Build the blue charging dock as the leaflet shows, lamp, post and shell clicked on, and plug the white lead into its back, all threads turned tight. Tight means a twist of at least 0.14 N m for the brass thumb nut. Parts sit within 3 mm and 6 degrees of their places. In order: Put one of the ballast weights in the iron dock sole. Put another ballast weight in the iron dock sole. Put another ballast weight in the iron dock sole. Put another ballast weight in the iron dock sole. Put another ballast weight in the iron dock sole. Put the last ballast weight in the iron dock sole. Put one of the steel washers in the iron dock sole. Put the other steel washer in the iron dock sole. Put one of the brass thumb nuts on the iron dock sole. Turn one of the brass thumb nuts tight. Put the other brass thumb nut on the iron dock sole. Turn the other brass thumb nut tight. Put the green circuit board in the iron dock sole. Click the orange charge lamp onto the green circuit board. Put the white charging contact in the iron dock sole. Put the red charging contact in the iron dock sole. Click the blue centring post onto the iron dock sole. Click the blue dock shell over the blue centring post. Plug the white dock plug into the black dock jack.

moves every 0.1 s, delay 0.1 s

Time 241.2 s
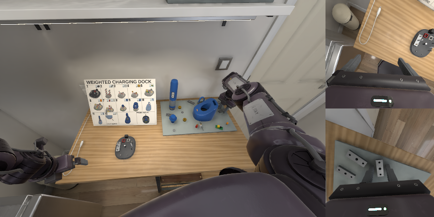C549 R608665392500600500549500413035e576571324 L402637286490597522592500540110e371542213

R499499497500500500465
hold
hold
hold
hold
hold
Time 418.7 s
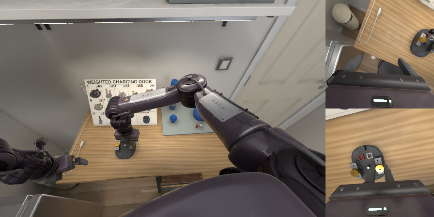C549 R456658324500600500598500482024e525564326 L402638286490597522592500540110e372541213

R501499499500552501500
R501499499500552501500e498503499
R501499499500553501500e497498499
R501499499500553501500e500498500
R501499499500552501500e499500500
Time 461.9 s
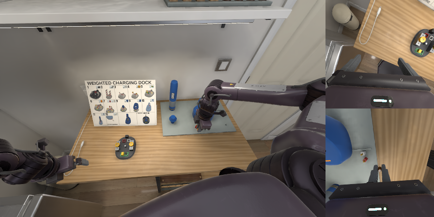C549 R549652343500600500506500400011e607552304 L402639287490597522592500540110e371542214

R449501484e467497530 Le500500501
R449499484e463497530
R448498484e460499528
R448499483e457501526
R448499484e455502523
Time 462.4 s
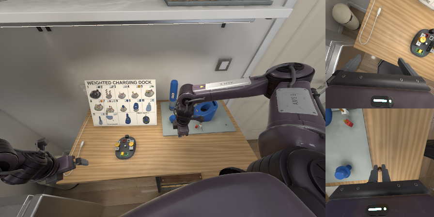C549 R521652334500600500506500400011e588551320 L402639287490597522592500540110e372541214

R450498484e453503519
R450497484e451503516
R449498484e449504512
R449499484e448505508
R449500484e448507504
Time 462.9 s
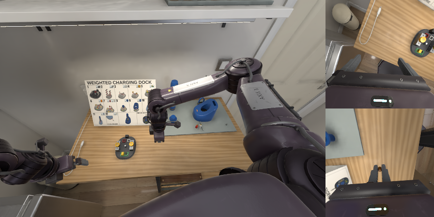C549 R492651326501600500506500400011e562553330 L402639287490597522592500540110e372541214

R449500485500501501500e449506500
R450501485e449506496
R450502486e450506492
R450506486e448509487
R453510487e452510484 Le500499503
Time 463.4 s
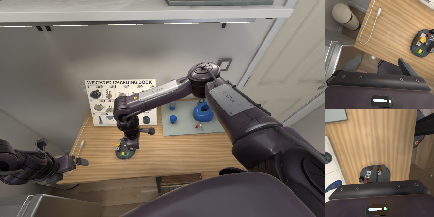C549 R463653318500600500505500400011e533556330 L402639287490597523592500540110e372541214

R465514490
R480517493
R492513497
R500509499
hold
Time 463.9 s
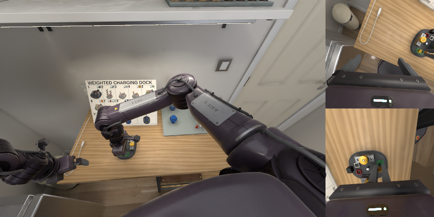C549 R449661314500600500505500400011e517562323 L402639287491597523592500540110e373542214

hold
hold
hold
hold
R503500500
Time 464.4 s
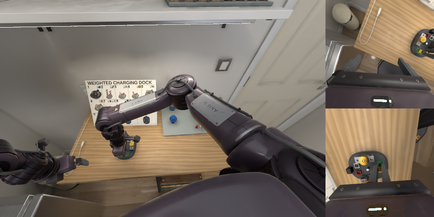C549 R449661314500600500505500400011e517563323 L402639287491597523592500540110e372542214

hold
hold
R502499499
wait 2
R502501500501501500500
R502503500
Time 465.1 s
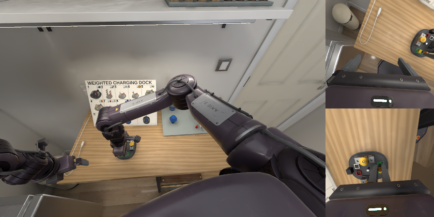C549 R450661314500600500505500400011e517563323 L402639287491597523592500540110e372542214

R502505499
R501504499
R501502499
hold
hold
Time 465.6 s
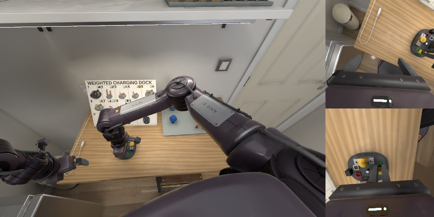C549 R450664314500600501504501400011e517564323 L402639287490597522592500540110e372542214

R502499500
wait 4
R501501499
R501503499499499500500
hold
R501501500
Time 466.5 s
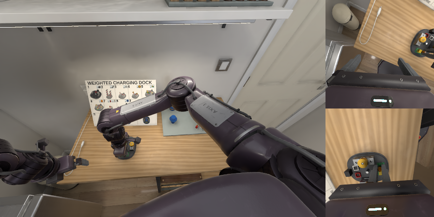C549 R450664314500600500505500400011e516564323 L402639287490597523592500540110e372542214

hold
hold
hold
R502502499
R502505499
R502507499
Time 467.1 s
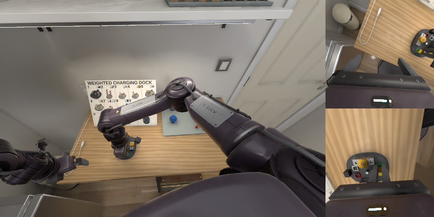C549 R449665314500600500505500400011e516565323 L402639287490597523592500540110e372542214

R502509499
R502510499500500500500
hold
hold
R502504499
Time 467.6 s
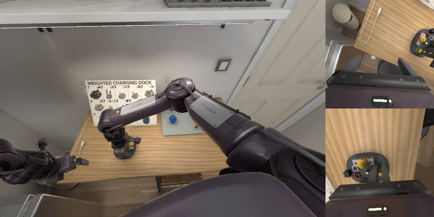C549 R449665315499600500505500400011e515565323 L402639287490597523592500540110e372542215

R502500500500500500510
R501499500500500500508
hold
R502499499
hold
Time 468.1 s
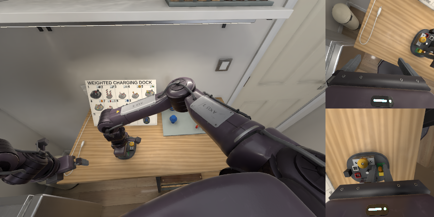C549 R449665314500600500505500400019e517565322 L402639287491597522592500540110e372542214

hold
hold
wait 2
R501485500
R503470500
R514468505e514480509
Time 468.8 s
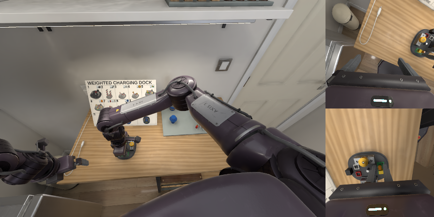C549 R450661314499600500505500400019e517564323 L402639287491597522592500540110e372542214

R528475510
R541485515
R549493518
R552497519
R552498519500500500503e546493507
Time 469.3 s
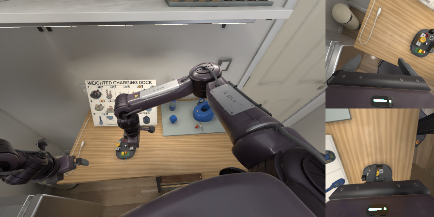C549 R468651322499600500505500400019e535556330 L402639287491597523592500540110e372542214

R551498518e546492503
R551497518e548493499
R551498519
R551498519500500499505
R552498519
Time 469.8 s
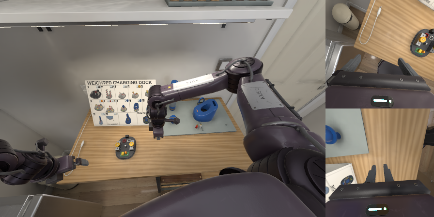C549 R496650333499600500505500400024e562552330 L402639287491597523592500540110e372542214

R552498519
R551498519e540495484
R551498519500500500503e537495482
R551498519e533498481
R551497519e531499480
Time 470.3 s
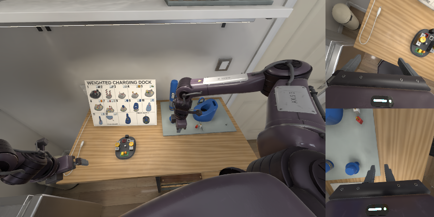C549 R524649344499600500505500400027e586550322 L402639287490597522592500540110e372542214

R551497519e527500480
R551498519e523501481
R551499519e520501482
R548501518
R537507513
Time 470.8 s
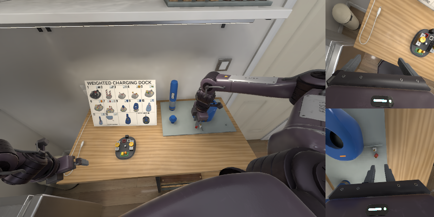C549 R552649355499600500505500400027e602550310 L402639287490597522592500540110e371542214

R524512508
R512511504
R503507500
R500504498
hold
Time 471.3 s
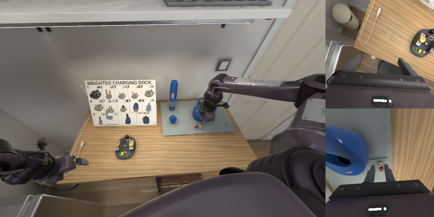C549 R562654358500600500505500400027e605552307 L402639287490597522592500540110e371542214

hold
hold
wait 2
R498499499
hold
hold
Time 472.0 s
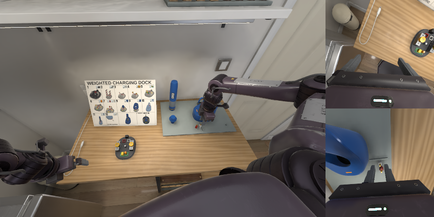C549 R561654358500600500505500400027e605552307 L402639287490597522592500540110e371542214

hold
R499505499
R498512499500499499500
R499518498
R500521499500500500500
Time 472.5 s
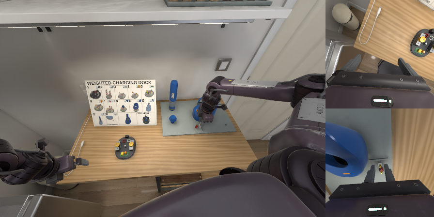C549 R561658358500600500506500400027e603553308 L402639287490597522592500540110e371542214

R500517499
R500510499
hold
R500500498
R499499498500500500474
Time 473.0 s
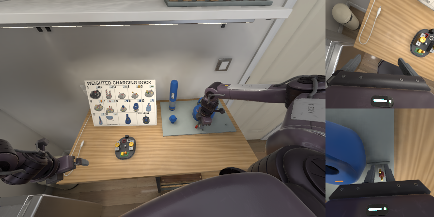C549 R561665358500600500506500400027e601555310 L402639287490597522592500540110e371542214

R500499499
hold
R500499499
hold
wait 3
R500494499
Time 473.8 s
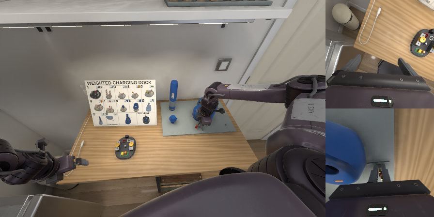C549 R561665358500600500506500400011e601555310 L402639287490597522592500540110e371542214

R499487499
R494475497
R486466495e500489500 Le500501502
R471469492
R457478489
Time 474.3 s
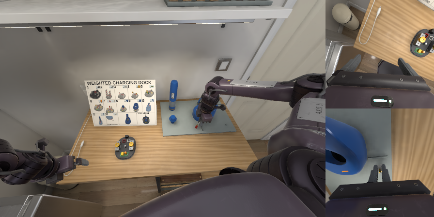C549 R557655357500600500506500400011e603552309 L402639287490597522592500540110e371542214

R450488488
R447495488
R446499487e464498525
R447501487e461498524
R448503488e459501522
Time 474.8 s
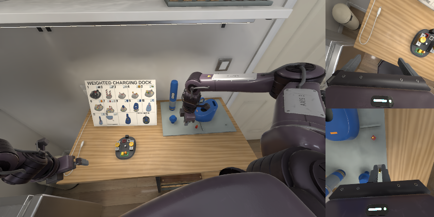C549 R531649351501600500506500400011e590550319 L402639287490597522592500540110e372542214

R448504488
R448504487
R448503487500501500500
R447500488
R448500487e451503507
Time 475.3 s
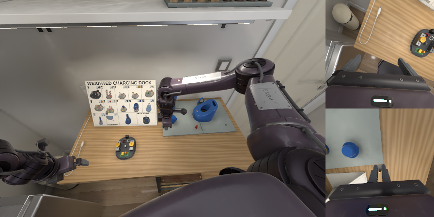C549 R501651345501600500505499400011e567553329 L402640287490597522592500540110e372542214

R449500486e450503504
R449500486e449503500
R448501487
R448503487
R449506487
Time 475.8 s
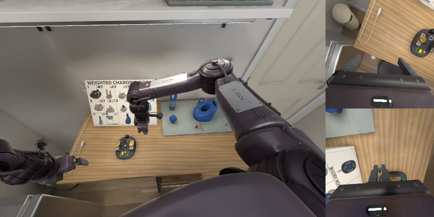C549 R472651338501600499505499400011e539554331 L402639286490597523592500540110e372542213

R452509488
R465514491
R478516494
R491513497
R500508499
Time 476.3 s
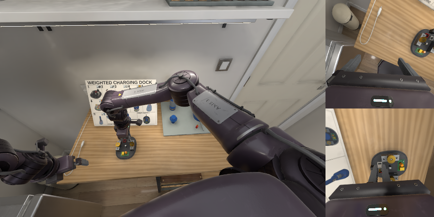C549 R450658333501600499505499400011e517560323 L402639287491597523592500540110e373542214

R502504500
hold
hold
hold
hold
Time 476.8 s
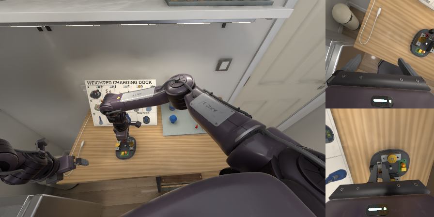C549 R448660333501600500505499400011e515562322 L402639287490597522592500540110e372542214

hold
R504499500
hold
R503499499
hold
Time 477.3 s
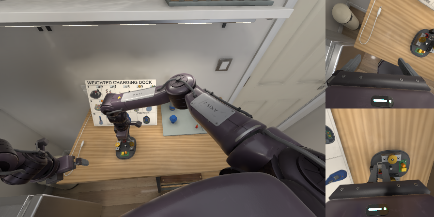C549 R449660333501600500505500400011e516562323 L402639287490597522592500540110e372542214

hold
R501501499
R502503499
R502503499
R502502499501500501500
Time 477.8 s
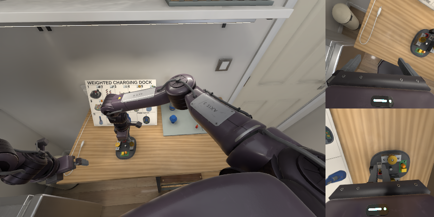C549 R449661333501600500505499400011e516562323 L402639287491597523592500540110e372542214

hold
R502500499
hold
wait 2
R502499500500500499500
R502500500
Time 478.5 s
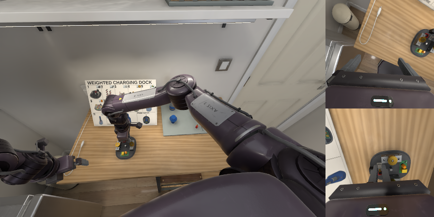C549 R449662333500600500505500400011e517563323 L402639287491597523592500540110e372542214

R501502499
R501504499
R502505500
R502505500
hold
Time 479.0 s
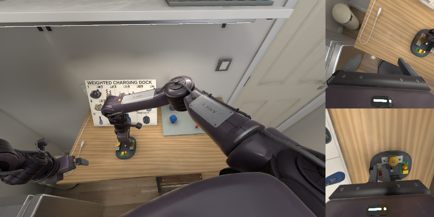C549 R449664333501600500505500400011e515564322 L402639287490597523592500540110e372542214

hold
hold
R502500499500500500510
R502500499500500500508
hold
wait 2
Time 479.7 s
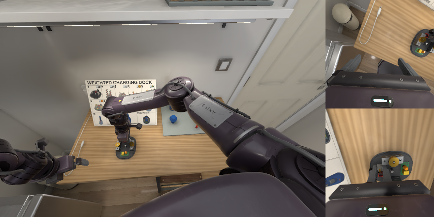C549 R449665333501600500505500400019e515564322 L402639287490597523592500540110e372542214

hold
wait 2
R501485500
R503470500e504481504
R513467503500502500500e511477509
R525472504499505500500e523476511
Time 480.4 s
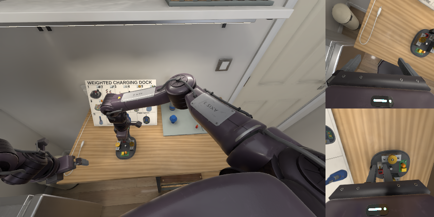C549 R450659333501600500505500400019e517561323 L402639287491597522592500540110e373542214

R537479506500507500500e532480514
R545484508500509500500
R549490509499510500500
R550491510500510500500e543486507
R550493509500510500500e540484503
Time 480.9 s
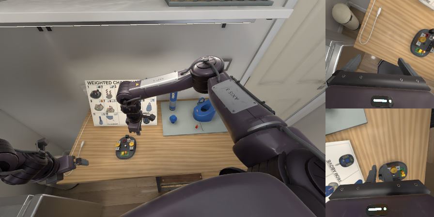C549 R469648337501600500491500400019e537551330 L402639287491597523592500540110e372542214

R549494509500510500503e543491501 Le500497502
R550496509500510500500e544496498
R550497510500510500505
R550498510499510500500
R550496511499510500503
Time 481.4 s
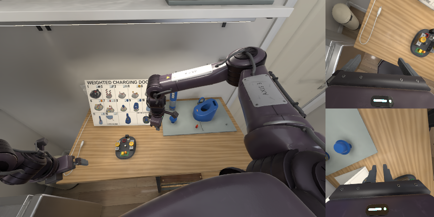C549 R496644343500600500472500404023e563545330 L402638287491597523592500540110e372541213

R550497510500510499500
R549497510500511499500e537499486
R549498511500511500500e534498484
R549499511500510500500
R549502510500510500500
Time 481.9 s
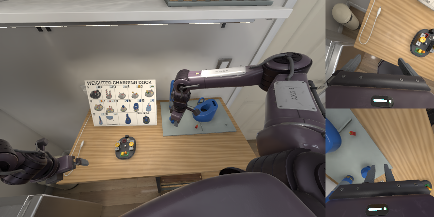C549 R523644350500600500453500412026e585546322 L402639287490597522592500540110e372542214

R548504511501510500500
R548508511501510500500
R545512510500509499500
R534515507500507499500
R521516504500504500500
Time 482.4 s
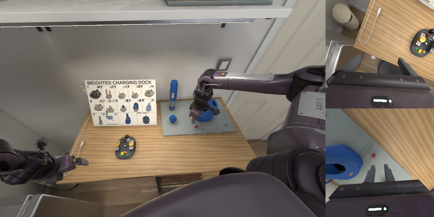C549 R549647356500600500437500422026e600549311 L402639287490597522592500540110e371542214

R510513501500502500500
R502508500
Re496497504
hold
hold
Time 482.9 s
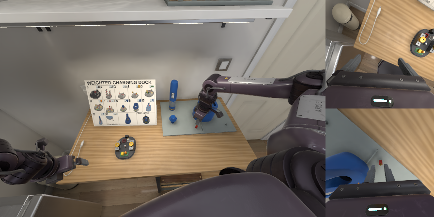C549 R555654357500600499434500425026e601551310 L402639287490597522592500540110e372542214

hold
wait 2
R499499498
hold
R499500498
hold
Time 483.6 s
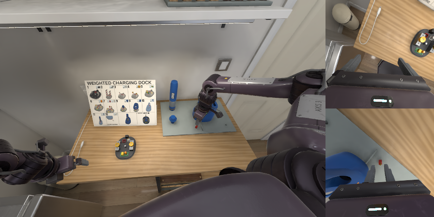C549 R555654357500600500434500425026e601551310 L402639287490597522592500540110e372542214

hold
hold
R500505498501501500500
R501512498
R501518498
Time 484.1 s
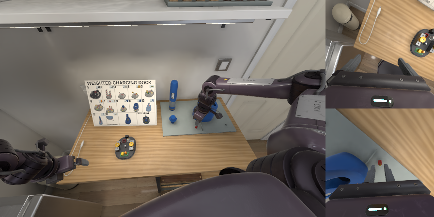C549 R555656357500600500433500426026e601551311 L402639287490597522592500540110e372542214

R500522499
R500517499
R500509499e497508502
R500503499
hold
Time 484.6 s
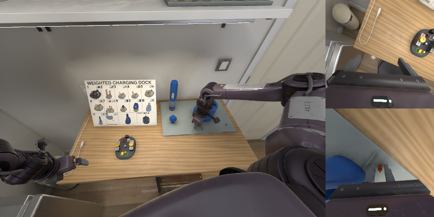C549 R555664357500600500433500426026e599554312 L402639287490597522592500540110e372541214

hold
R500499499500501500474
hold
hold
hold
